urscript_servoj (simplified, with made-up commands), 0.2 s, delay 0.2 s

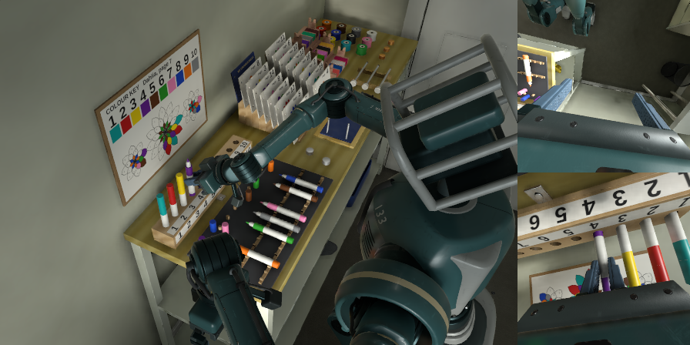R joints 89 20 -106 89 -149 63 -88, 643 -56 106, 82 0 -57, 0 100 1, 17. L joints 8 111 14 127 120 -94 39, 295 342 259, 0 0 -100, 0 100 0, 110. Torso joints 348. Base. Camera 61 661 1022, 33 -63 -70, -88 -47 0
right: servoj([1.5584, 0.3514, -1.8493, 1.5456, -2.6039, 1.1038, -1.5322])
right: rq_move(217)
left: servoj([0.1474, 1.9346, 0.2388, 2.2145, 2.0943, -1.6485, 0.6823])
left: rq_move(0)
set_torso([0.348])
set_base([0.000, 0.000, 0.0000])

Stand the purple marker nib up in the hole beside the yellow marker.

right: servoj([1.4992, 0.3340, -1.8737, 1.5066, -2.6692, 1.0752, -1.4912])
right: rq_move(191)
